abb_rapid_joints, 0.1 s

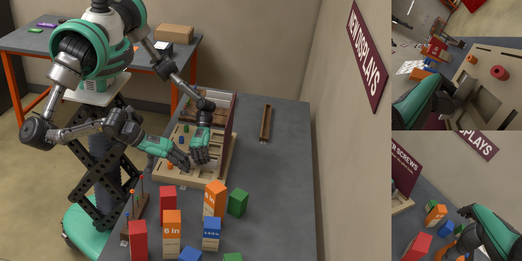R joints -19 39 42 121 66 -70 -18, 397 -442 1052, 24 5 -97, 95 19 24, 96, tips 15 -12 123, 21 106 124, 4 106 125, -13 107 122, -28 104 102. L joints 35 6 -53 74 58 -59 -71, 438 -117 836, 26 -10 -96, 25 97 -4, 0, tips 15 -41 124, 20 -55 126, 4 -53 125, -12 -50 121, -28 -50 109. Torso joints 359. Base. Camera 638 -1320 1804, -15 82 -56, 98 22 5
T_ROB_R: MoveAbsJ [-19.3,39.2,41.8,120.6,66.5,-69.8,-18.1], vmax, fine, tool0;
T_ROB_R: g_MoveTo 96.0;
T_ROB_R: Set_thumb [15.0,-12.1,123.0];
T_ROB_R: Set_index [21.1,105.7,124.2];
T_ROB_R: Set_middle [4.0,106.3,125.3];
T_ROB_R: Set_ring [-12.5,106.7,121.6];
T_ROB_R: Set_little [-28.1,104.4,102.2];
T_ROB_L: MoveAbsJ [34.5,6.3,-52.7,73.6,58.0,-59.1,-70.7], vmax, fine, tool0;
T_ROB_L: g_MoveTo 0.0;
T_ROB_L: Set_thumb [15.1,-40.5,124.1];
T_ROB_L: Set_index [20.0,-55.4,126.0];
T_ROB_L: Set_middle [4.1,-52.9,124.8];
T_ROB_L: Set_ring [-12.2,-49.7,121.0];
T_ROB_L: Set_little [-28.0,-50.4,109.5];
Set_torso [359.4];
Set_base [0.0,0.0,0.0];

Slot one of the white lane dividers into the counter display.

T_ROB_R: MoveAbsJ [-19.3,39.3,41.8,120.5,66.5,-69.8,-18.1], vmax, fine, tool0;
T_ROB_R: Set_thumb [14.9,-12.0,123.1];
T_ROB_R: Set_index [21.1,105.6,124.3];
T_ROB_R: Set_ring [-12.6,106.7,121.6];
T_ROB_R: Set_little [-28.2,104.3,102.2];
T_ROB_L: MoveAbsJ [34.5,5.9,-52.6,72.5,58.4,-58.6,-71.6], vmax, fine, tool0;
T_ROB_L: Set_thumb [16.6,-73.6,106.9];
T_ROB_L: Set_index [19.5,-31.6,114.2];
T_ROB_L: Set_middle [4.5,-47.5,122.4];
T_ROB_L: Set_ring [-11.4,-46.0,119.2];
T_ROB_L: Set_little [-27.9,-51.2,109.5];
Set_base [0.1,0.1,0.0];
